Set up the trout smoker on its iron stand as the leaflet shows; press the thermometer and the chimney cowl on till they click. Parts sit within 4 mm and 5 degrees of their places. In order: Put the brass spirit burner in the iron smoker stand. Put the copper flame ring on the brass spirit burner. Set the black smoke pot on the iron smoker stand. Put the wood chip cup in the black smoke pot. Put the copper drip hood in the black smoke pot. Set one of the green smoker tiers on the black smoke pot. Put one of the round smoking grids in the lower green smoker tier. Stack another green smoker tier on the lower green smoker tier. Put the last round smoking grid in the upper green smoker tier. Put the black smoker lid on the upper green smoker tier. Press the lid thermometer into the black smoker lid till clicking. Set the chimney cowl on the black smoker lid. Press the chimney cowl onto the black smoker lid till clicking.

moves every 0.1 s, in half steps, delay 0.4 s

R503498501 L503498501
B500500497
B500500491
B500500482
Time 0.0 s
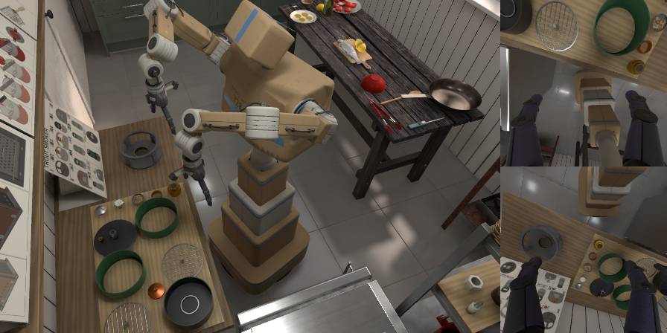C551 R428732493500600500564500423127t500426646i500574647e432653549 L465754430500600500436500577126t500575646i500426647e518667424

B500501472
B499501463
B499501454
B499500446
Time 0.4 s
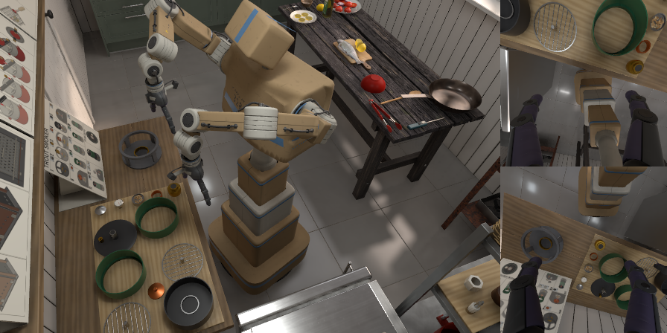C551 R428732495500600500563500422127t500426646i500574647e432653550 L463754431500600500437500578126t500575646i500426647e517667424

B499501440
R502498503 B499501434
B499501427
B499501424
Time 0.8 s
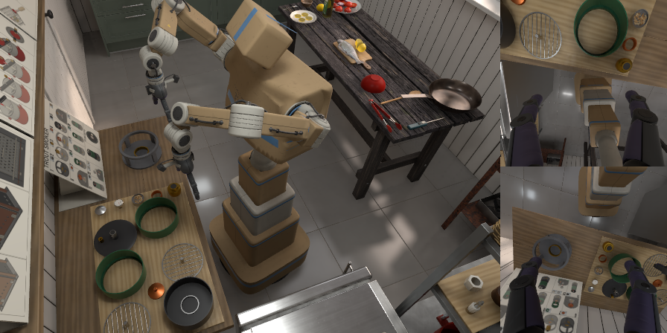C551 R426732507500600500553500415127t500426646i500574647e436653560 L453754439500600500447500585126t500575646i500426647e508667426

B499501420
B499501418
B499502417
B499502418
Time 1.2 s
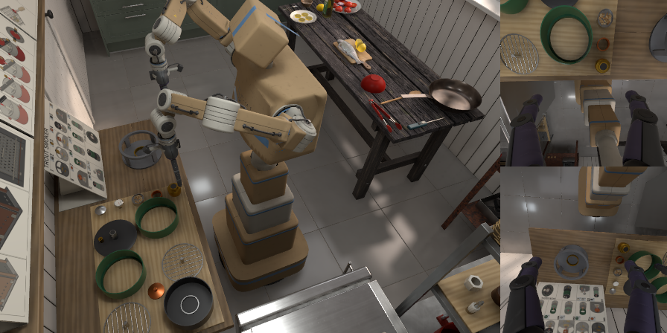C551 R426732527500600500535500406127t500426646i500574647e446653577 L439754456500600500465500594126t500575646i500426647e491667431

B499501418
B499501421
B499501423
B499501427
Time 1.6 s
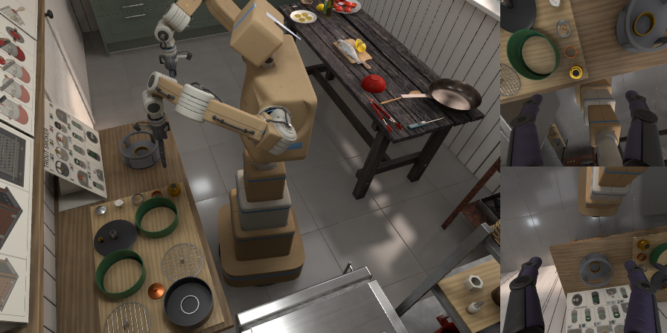C551 R432732552500600500511500401127t500426646i500574647e463653594 L427754479501600500489500599126t500575646i500426647e471667442

B500501435
B500501440
B499501449
B499501457
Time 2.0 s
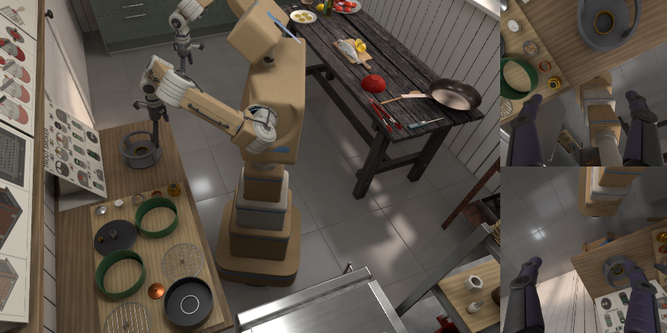C551 R442732573500600500488500401127t500426646i500574647e483653607 L421754503500600500512500599126t500575646i500426647e455667458

B500501465
B500500473
B499500483
hold
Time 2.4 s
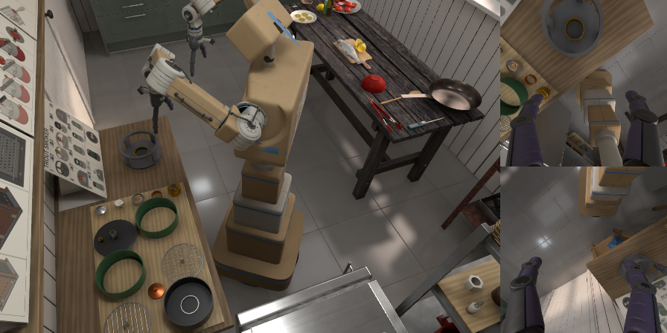C551 R453732586500600500471500404127t500426646i500574647e500653613 L421754521500600500529500596126t500575646i500426647e446667471

hold
hold
hold
hold
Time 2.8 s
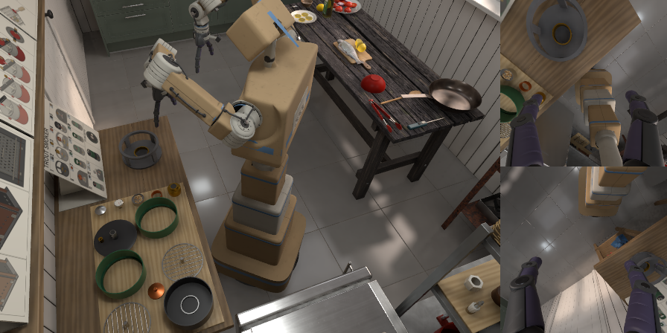C551 R458732591500600500465500406127t500426646i500574647e508653615 L421754528500600500535500594126t500575646i500426647e442667478

hold
L505512479501492502500t500489500i500511500
L510528457502482506500t500488500i500512500
L512542436503472508500t500489500i500511500
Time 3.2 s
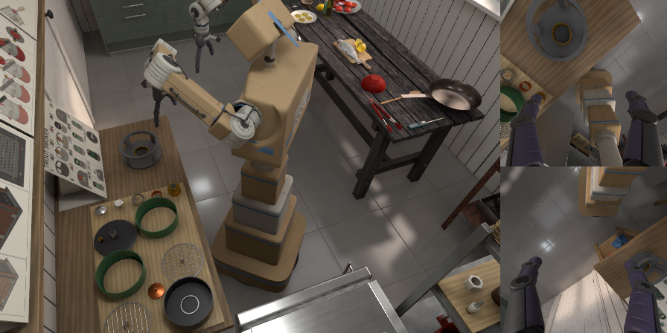C551 R458732591500600500465500406127t500426646i500574647e509653615 L421754528500600500535500594126t500575646i500426647e442667478

L514550423502466511500t500493499i500510499
L515554418502464511500t500494500i500504500
L515554422501466512500t500494500i500504500
L515554422501466512500t500502501i500506501
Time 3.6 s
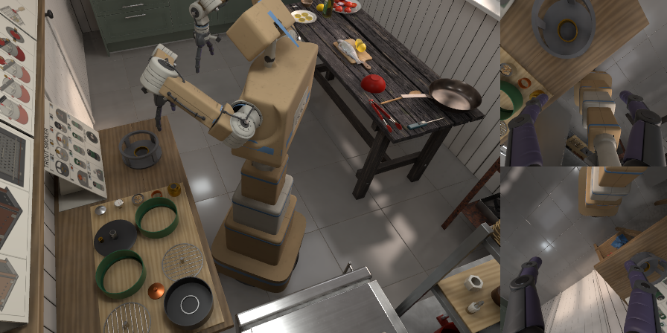C551 R458732591500600500465500406127t500426646i500574647e508653615 L422758523497600501527500596111t500564646i500437647e440668474

L515554422499464513500t500491502i500524500
L515556422498464511500t500498500i500501500
L515558422498464511500t500488499i500513499e487532477
L515554422498464511500t500503498i500489499
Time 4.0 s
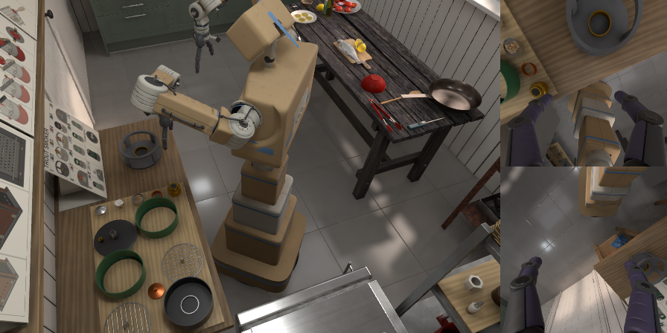C551 R458732590500600500465500406127t500426646i500574647e508653615 L425770506489599500501500600097t500556646i500443647e434674459

L515554422495464511500t500504499
L515554422495464511500
L515554425495464511500
L512544439496472508500
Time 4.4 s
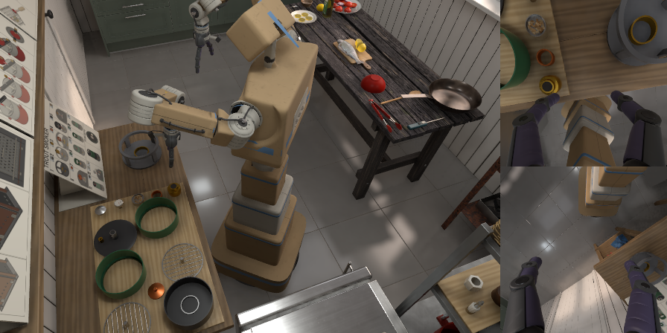C551 R458732591500600500465500406127t500426646i500574647e508653615 L427783489481598496474499597077t500549647i500456647e431681452

L509532456494480506500
L507514478498490504500
L506502494499496503500
hold
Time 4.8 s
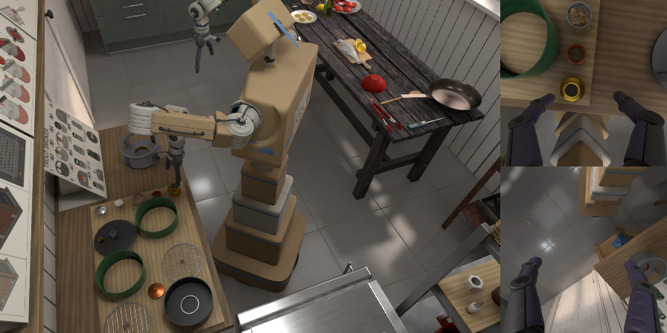C551 R458732590500600500465500406127t500426646i500574647e508653615 L430795473477596487450500587093t500555646i500446647e429690448

hold
hold
hold
L503496501
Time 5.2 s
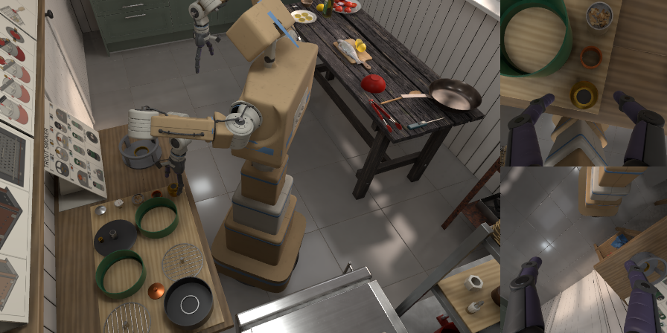C551 R458732590500600500465500406127t500426646i500574647e508653615 L431798469476596484444500583093t500555646i500446646e428694448

hold
hold
L503496501
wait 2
L503518501t500485500i500512500
L504538499e494548499
L504536499i500512500e495548496
L503522501500500500500t500497500i500512500
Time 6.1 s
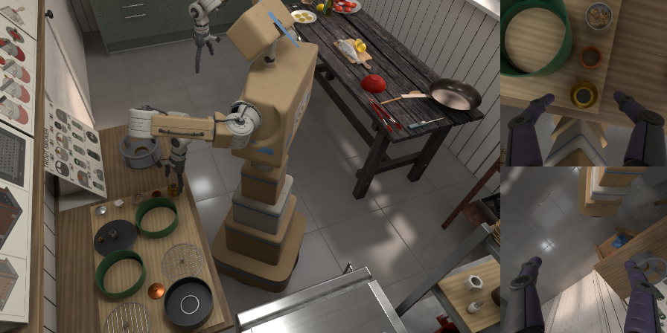C551 R458732590500600500465500406127t500426646i500574647e508653615 L431798469475596484444500583093t500555646i500446646e428694448

L503508501t500499500i500512500
Lt500498500i500512500
Lt500489500i500505500
Lt500488500i500499500
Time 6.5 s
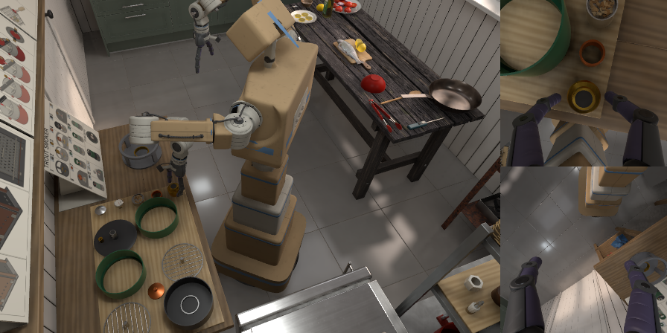C551 R458732590500600500465500406127t500426646i500574647e508653615 L431804469476596484444500583066t500541646i500458647e427701448

Lt500499500i500503500
Lt500498499i500516497
L503494501t500492498i500527493
L499476503500502500500t500485496i500527491
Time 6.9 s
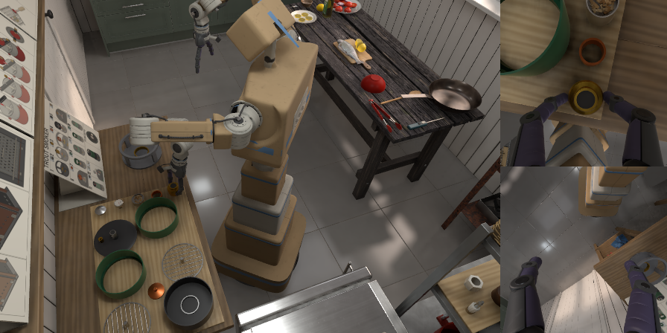C551 R458732590500600500465500406127t500426646i500574647e508653615 L431805469476596484444500583051t500536646i500468647e427702448

L496456508500504500500t500483496i500522493
L480450528500512500500t500480495i500524492
L461452550500520500500
L448452566498526501500t500481496
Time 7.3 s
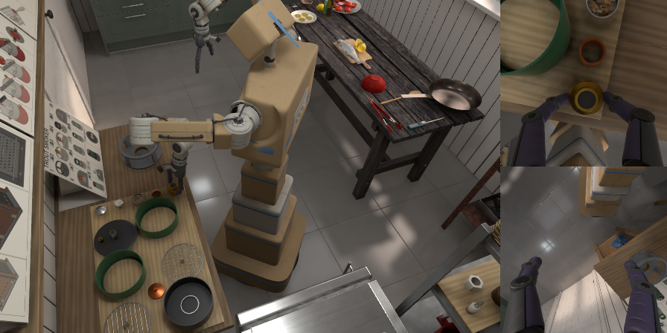C551 R458732590500600500465500406127t500426646i500574647e508653615 L431804469476596484444500583048t500537646i500472646e427702448

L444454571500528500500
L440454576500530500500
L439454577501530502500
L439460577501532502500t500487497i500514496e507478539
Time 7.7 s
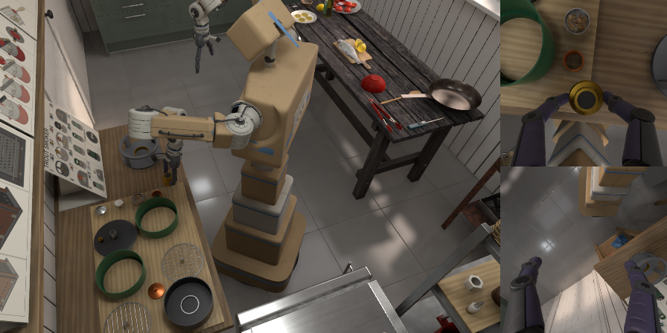C551 R458732590500600500465500406127t500426646i500574647e508653615 L425795476474596486454500589048t500536646i500472646e428694448

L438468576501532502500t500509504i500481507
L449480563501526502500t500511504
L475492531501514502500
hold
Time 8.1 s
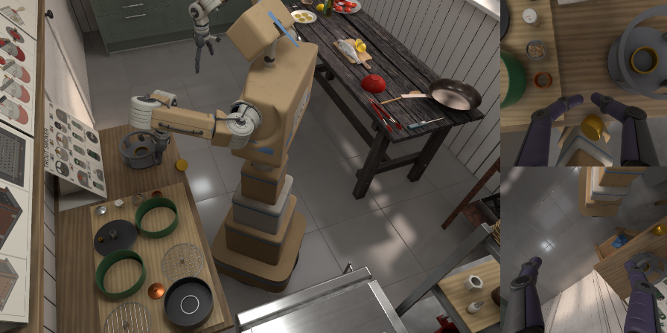C551 R458732591500600500465500406127t500426646i500574647e508653615 L411786492472596492474500597008t500518642i500494639e429688454

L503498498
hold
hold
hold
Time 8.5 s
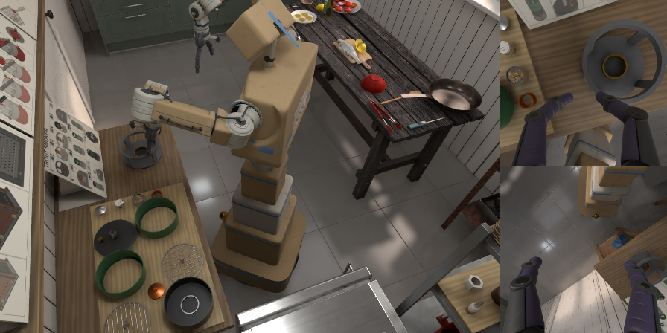C551 R458732591500600500465500406127t500426646i500574647e508653615 L402783503471596496489501599036t500527646i500475646e430686461

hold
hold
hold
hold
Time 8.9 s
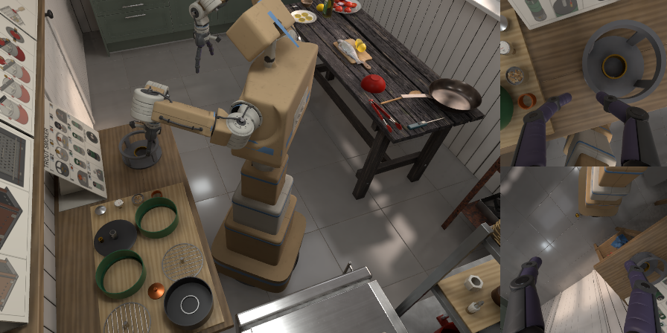C551 R458732591500600500465500406127t500426646i500574647e508653615 L402783503471596497489500599038t500528646i500474647e430686461

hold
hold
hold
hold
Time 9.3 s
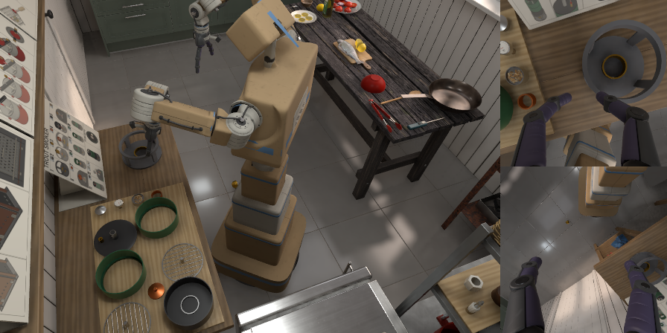C551 R458732591500600500465500406127t500426646i500574647e508653615 L402783503471596497489500599038t500528646i500474647e430686461

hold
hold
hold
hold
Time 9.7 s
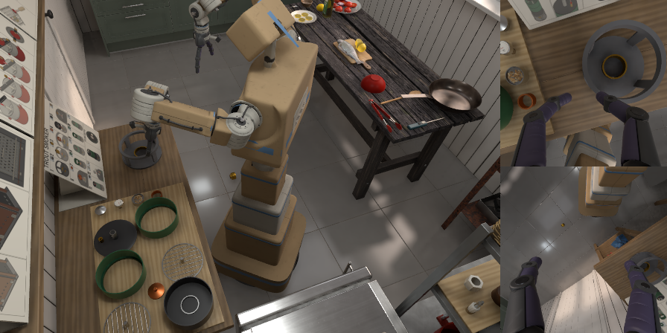C551 R458732591500600500465500406127t500426646i500574647e508653615 L402783503471596497489500599038t500528646i500474647e430686461

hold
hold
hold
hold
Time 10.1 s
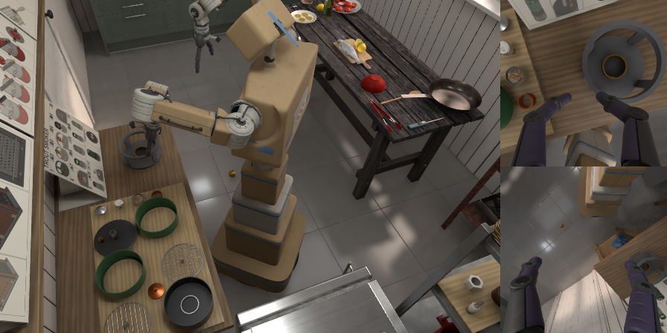C551 R458732591500600500465500406127t500426646i500574647e508653615 L402783503471596497489500599038t500528646i500474647e430686461

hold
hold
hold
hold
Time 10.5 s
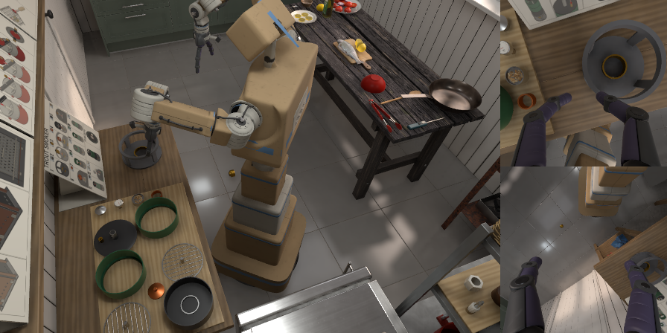C551 R458732591500600500465500406127t500426646i500574647e508653615 L402783503471596497489500599038t500528646i500474647e430686461

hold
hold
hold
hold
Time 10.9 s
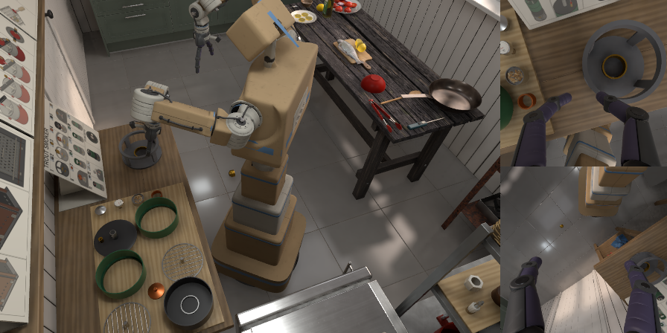C551 R458732591500600500465500406127t500426646i500574647e508653615 L402783503471596497489500599038t500528646i500474647e430686461

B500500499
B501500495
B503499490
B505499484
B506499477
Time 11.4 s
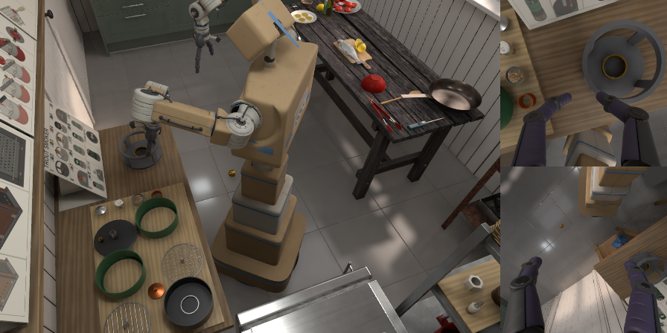C551 R458732591500600500465500406127t500426646i500574647e508653615 L402783503471596497489500599038t500528646i500474647e430686461

B508499471
B510498466
B511497460
B512497455
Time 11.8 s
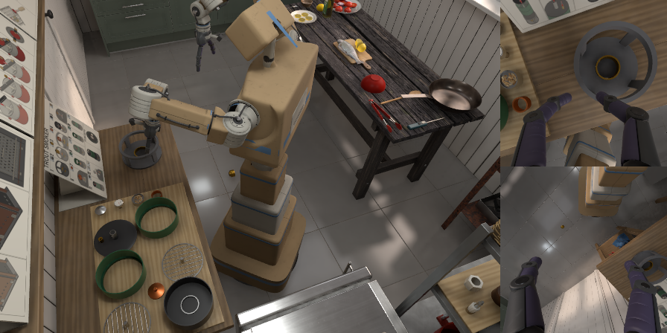C551 R459732594500600500461500408127t500426646i500574647e510653616 L400783508470596498493500600038t500528646i500474647e427686464

B514497449
B515496444
B516496439
B517496437
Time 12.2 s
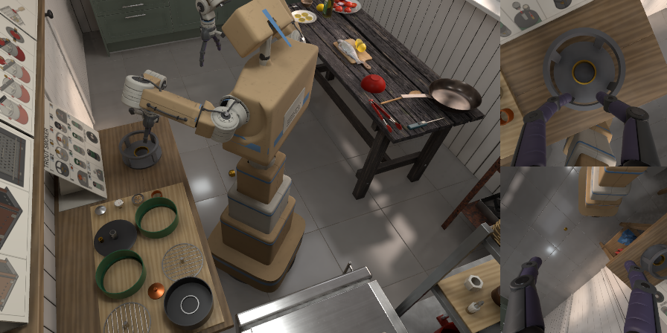C551 R464732603500600500452500412127t500426646i500574647e517653620 L396783525471596501504500600038t500528646i500474647e419686477

B519496432
B520495429
B520495425
B521495422
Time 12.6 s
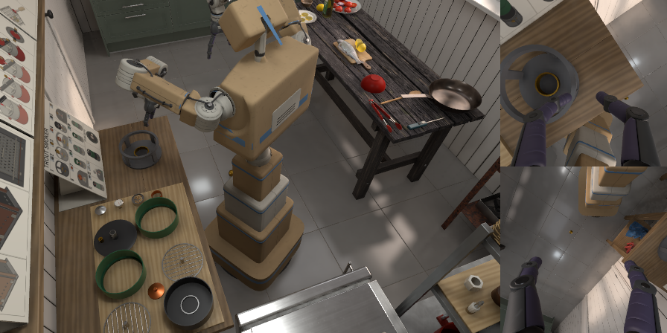C551 R475732617500600500437500422127t500426646i500574647e528653624 L394783551471596506521500598038t500528646i500474647e409686499

B521494421
B522494418
B523494415
B523494414
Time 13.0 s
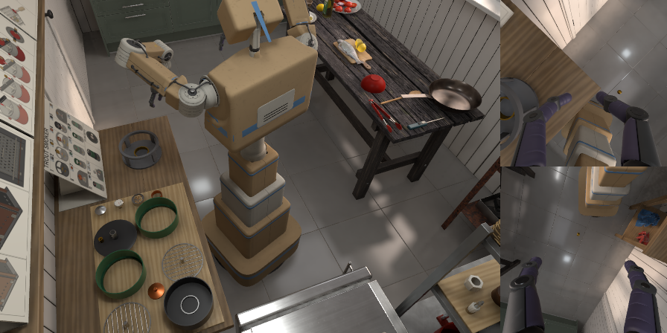C551 R490732632500600500422500437127t500426646i500574647e544653627 L398783585473596512541500591038t500528646i500474647e401686530

B523494415
B524494415
B524494412
B524493412
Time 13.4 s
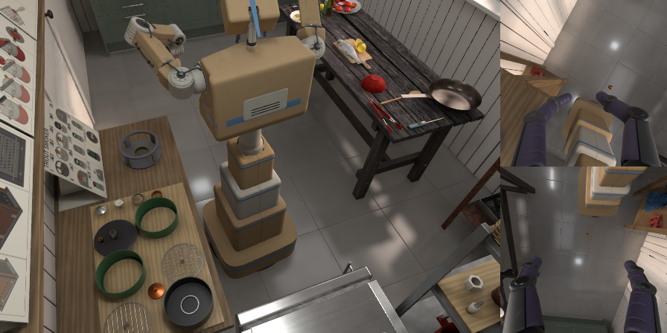C551 R512732644500600500409500459127t500426646i500574647e563653626 L411783621477596518563500578038t500528646i500474647e400686567

B523494415
B523494415
B522494417
L501496497 B522494420
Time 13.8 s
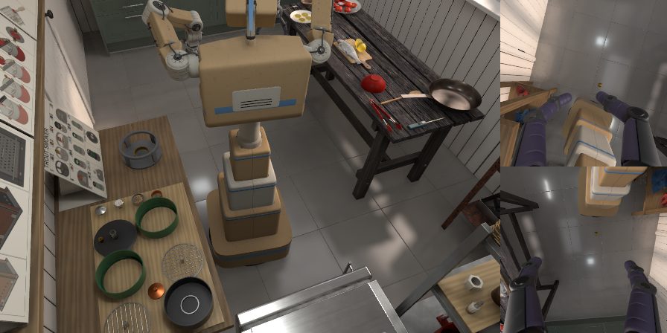C551 R537732651500600500401500483127t500426646i500574647e582653620 L433783655482596524580500559038t500528646i500474647e409686605

B521495423
B520495426
B519495428
B518495433
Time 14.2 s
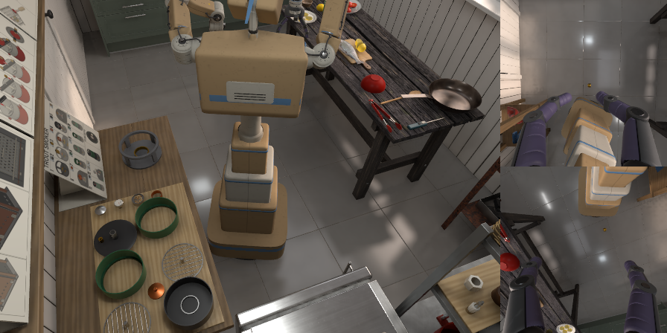C551 R562732651500600500400500508127t500426646i500574647e598653610 L463783681489596527593500537038t500528646i500474647e427686639

B518496436
B516496440
B515496444
B514497450
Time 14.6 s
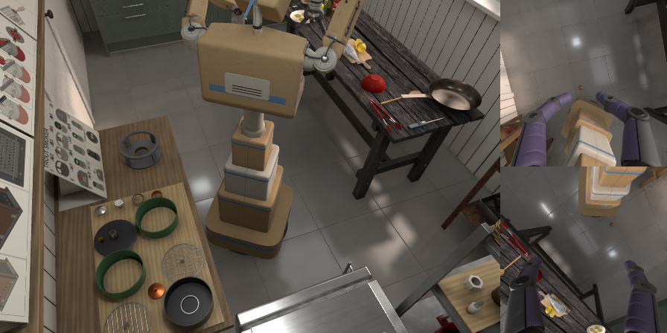C551 R584732646500600500405500530127t500426646i500574647e610653598 L493783697495596529599500516038t500528646i500474647e450686664

B512497454
B511497460
B510498465
B508499471
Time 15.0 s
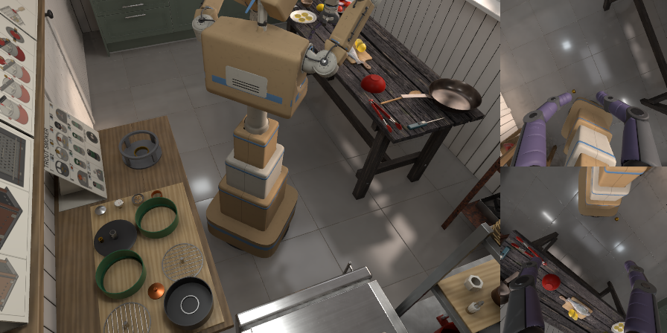C551 R600732638500600500411500546127t500426646i500574647e617653586 L520783704500596530600500499038t500528646i500474647e472686680

B506499477
B505499482
B503499488
hold
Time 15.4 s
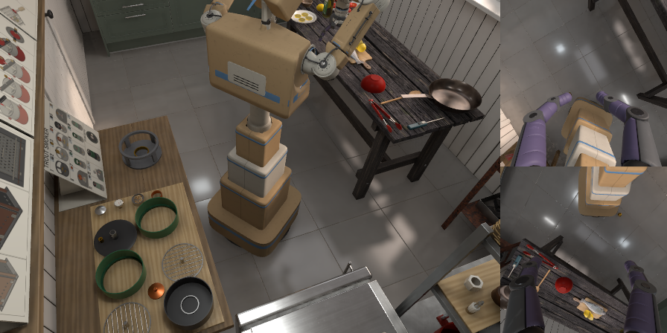C551 R609732632500600500417500556127t500426646i500574647e621653578 L537783707503596529599500487038t500528646i500474647e488686689

hold
hold
hold
hold
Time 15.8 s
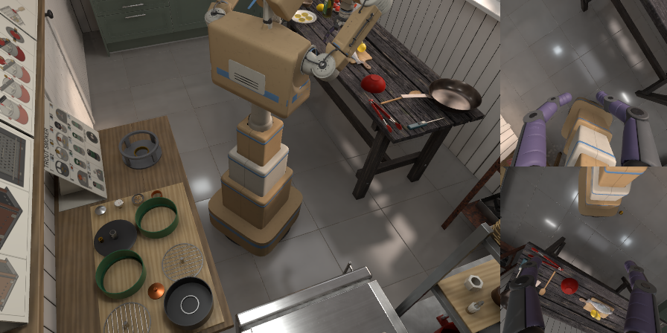C551 R613732629500600500420500560127t500426646i500574647e622653574 L545783707505596529598500483038t500528646i500474647e496686692

hold
hold
hold
R498500497 L499500498
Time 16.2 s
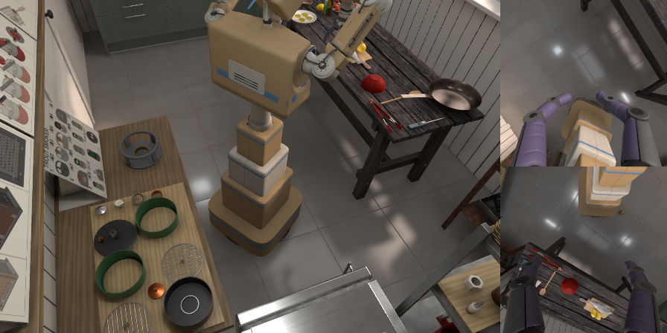C551 R613732629500600500420500560127t500426646i500574647e622653574 L544783707505596529598500483038t500528646i500474647e496686692

R498506497e503516508 L499504498e501514502
R499512498e507528510 L498512497e499526503
R499520498e507534510 L498520497e498534504
R499526498e507538510 L499526498e499538503
R498532497e506544508 L499530498e499542503
R498538497e506552508 L499536498e499548503
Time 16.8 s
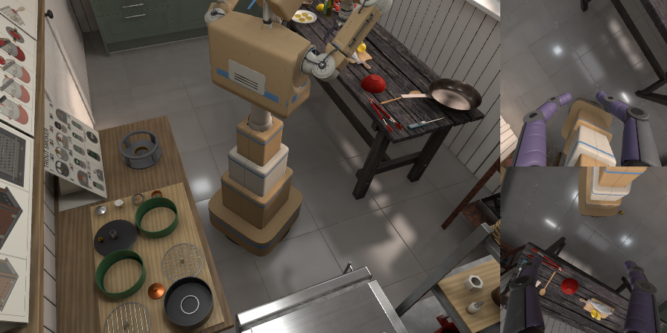C551 R613732629500600500420500560127t500426646i500574647e623654574 L544783707505596529598500483038t500528646i500474647e496687692

R499544496e507556510 L498542497e501554502
R501548497e509558510 L499548498e502556503
R498552497e511558512 L499552498e502558503
R498546497e507554510 L499546498e502554503
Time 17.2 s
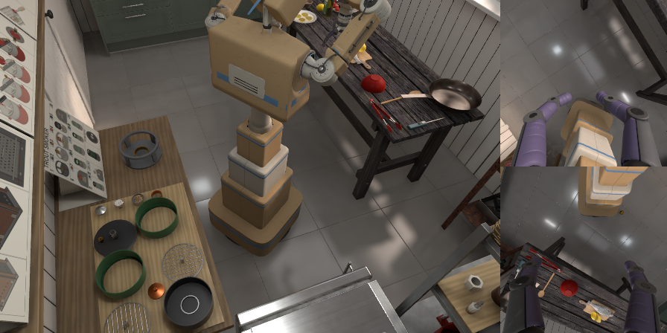C551 R613738629500600500420500560127t500426646i500574647e625662575 L544789707505596529598500483038t500528646i500474647e495695693

R498542497e504552509 L498542497e501552502
R498540497e503550508 L498540497e501550502
R498544497e503552508 L498542497e501552502
R499540498e503550508 L499540498e501550502
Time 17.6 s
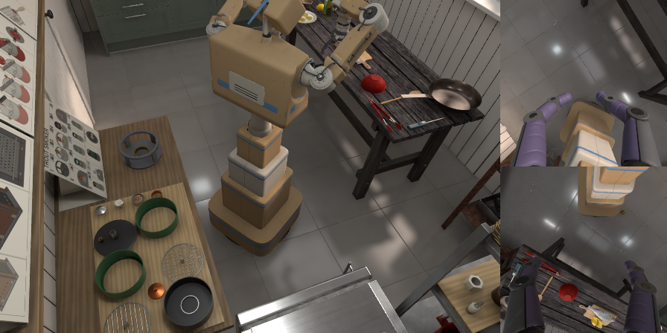C551 R613749629500600500420500560127t500426646i500574647e627674576 L544800707505596529598500483038t500528646i500474647e495706694

R499542498e503550508 L499542498e502550503
R499544498e503550508 L499542498e502550503
R498540497e502546506 L499538498e501548502
R498540497e502544506 L499540498e502548503
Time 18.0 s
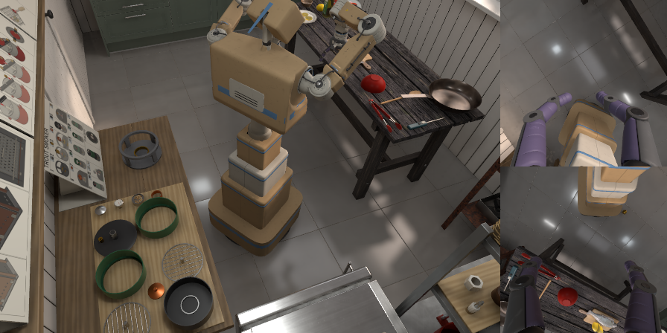C551 R613759629500600500420500560127t500426646i500574647e628684577 L544810707505596529598500483038t500528646i500474647e495717695

R498538497e502542506 L499540498e502548503
R499540498e502542506 L499538498e502546503
R499534498e499540506 L498534497e501542502
R499536498e499542506 L498536497e502544503
